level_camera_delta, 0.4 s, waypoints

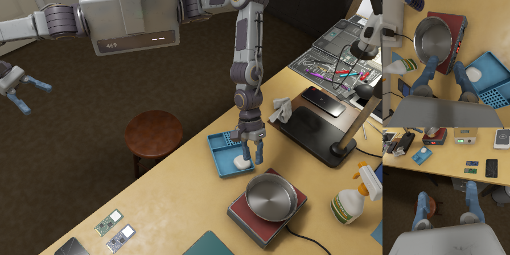R -415 591 535, 76 58 -31, -37 -1 -93, 72. L 179 748 446, 13 81 -58, -59 53 61, 30. Base. Camera 1662, 0 80 60, 100 0 0

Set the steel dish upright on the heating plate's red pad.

R500500500 L496468518501500500500 B500500500
